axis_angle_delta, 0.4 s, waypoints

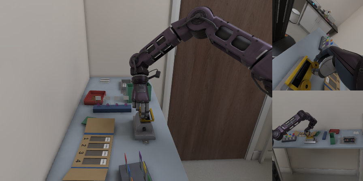R 430 -357 94, 0 0 -100, 1 100 0, 18, tips 11 24 104, 20 55 105, 5 54 105, -9 36 47, -18 35 42. Base. Camera 518 272 476, -8 -91 -41, -100 8 3

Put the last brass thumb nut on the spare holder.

position: 0.1 0.1 -0.2; rotation: -0.01 -0.02 -1.00 18.8; gripper: 0.3; thumb: 0.2 2.2 -0.8; index: -0.2 -1.0 -0.3; middle: 0.0 -1.1 -0.4; ring: 0.0 0.0 0.0; little: 0.0 0.0 0.0
base: 0.0 0.0 0.0
